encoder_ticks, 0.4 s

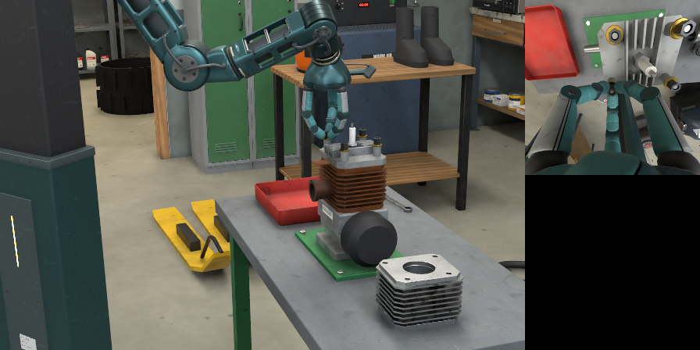R joints 61 25 90 39 -101 116, 357 -356 257, -1 0 -100, -96 -27 1, 9, tips 0 -14 152, 10 6 152, -11 6 153. Torso joints 828. Base. Camera -1030 -1163 664, 78 55 -30, 57 -82 -3
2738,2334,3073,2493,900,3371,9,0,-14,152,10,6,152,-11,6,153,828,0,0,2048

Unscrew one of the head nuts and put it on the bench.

2724,2298,3134,2414,997,3548,15,0,-16,152,13,7,152,-14,8,153,828,0,0,2048
